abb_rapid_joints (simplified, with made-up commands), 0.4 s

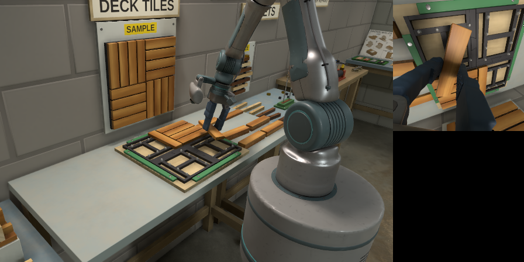R joints 21 23 126 28 33 -20, 452 -94 98, 11 23 -97, 41 87 26, 34. Torso joints 196. Base. Camera -194 740 582, 58 -69 -43, -75 -66 5
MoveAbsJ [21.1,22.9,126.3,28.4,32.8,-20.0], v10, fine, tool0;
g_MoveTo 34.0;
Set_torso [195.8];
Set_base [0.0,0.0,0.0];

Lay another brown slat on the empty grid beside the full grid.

MoveAbsJ [15.5,22.5,129.5,28.1,32.9,-31.4], v150, fine, tool0;
g_MoveTo 28.2;
Set_base [-0.1,0.0,0.0];
